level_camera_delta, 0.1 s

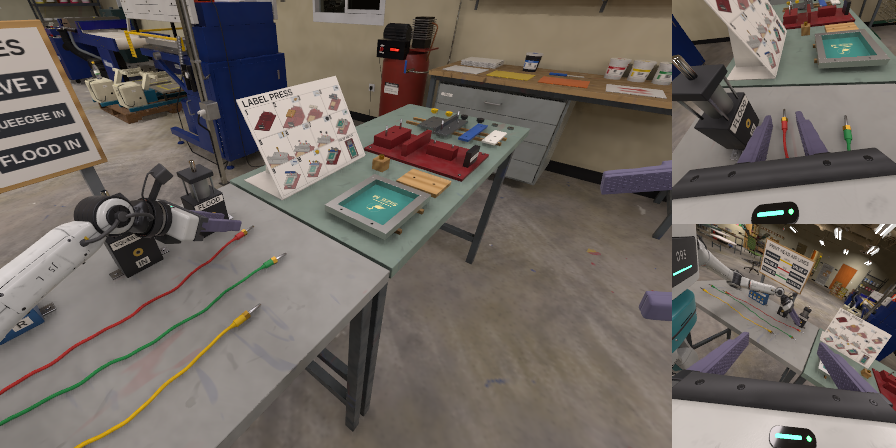R 263 165 208, -87 33 37, 30 -23 92, 128. L -254 420 573, 40 57 72, 87 0 -49, 44. Base. Camera 490, 0 60 80, 100 0 0

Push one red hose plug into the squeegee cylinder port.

R500500500500500500500 L498502503503499498500 B500500500
